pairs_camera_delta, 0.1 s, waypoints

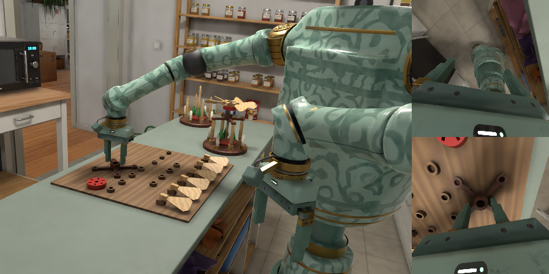R -309 77 1173, -10 95 31, -96 -17 23, 45. L 129 176 623, -9 95 31, -40 -31 86, 110. Base. Camera 504, 10 -95 -30

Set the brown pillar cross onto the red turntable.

R: position x=-1 y=+11 z=+4 rotation rx=+0.0 ry=+0.0 rz=+0.1 | L: position x=+0 y=+0 z=+0 rotation rx=-0.1 ry=-0.2 rz=+0.5 | base forward=+0 left=+0 turn_left=+0.0
